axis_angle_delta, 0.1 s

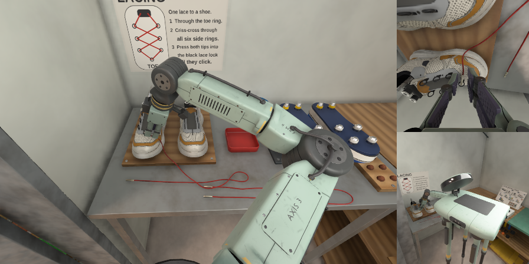R 725 -11 119, 33 28 -90, -91 34 -23, 20. Base. Head -17 41. Camera 236 -25 517, 72 -22 -66, -29 -96 0

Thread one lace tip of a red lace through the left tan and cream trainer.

position: -0.2 -0.9 -1.2; rotation: 0.92 -0.27 0.29 3.6; gripper: 1.5
base: 0.0 0.0 0.0
